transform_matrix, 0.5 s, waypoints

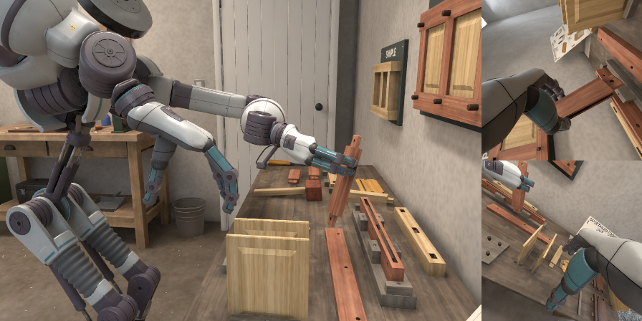R 512 -489 271, 0 0 -100, 100 0 0, 119, tips 21 -14 152, 30 130 154, 6 130 155. L 803 -170 258, 94 12 -32, -17 98 -12, 43, tips 22 -25 153, 34 -89 155, 9 -89 154. Base. Camera 709 -1045 466, -18 96 -22, 98 18 -2
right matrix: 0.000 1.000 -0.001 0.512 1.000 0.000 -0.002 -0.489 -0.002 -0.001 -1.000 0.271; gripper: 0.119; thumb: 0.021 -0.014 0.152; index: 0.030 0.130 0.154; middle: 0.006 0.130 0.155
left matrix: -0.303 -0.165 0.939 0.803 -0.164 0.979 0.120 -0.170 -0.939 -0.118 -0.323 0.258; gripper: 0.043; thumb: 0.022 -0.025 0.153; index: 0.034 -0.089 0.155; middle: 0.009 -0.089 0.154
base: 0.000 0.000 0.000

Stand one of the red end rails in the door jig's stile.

right matrix: 0.000 1.000 0.000 0.512 1.000 0.000 0.000 -0.489 0.000 0.000 -1.000 0.271
left matrix: -0.057 0.028 0.998 0.858 -0.012 1.000 -0.028 -0.287 -0.998 -0.013 -0.056 0.278; gripper: 0.028; thumb: 0.024 -0.051 0.147; index: 0.033 -0.075 0.151; middle: 0.009 -0.077 0.150
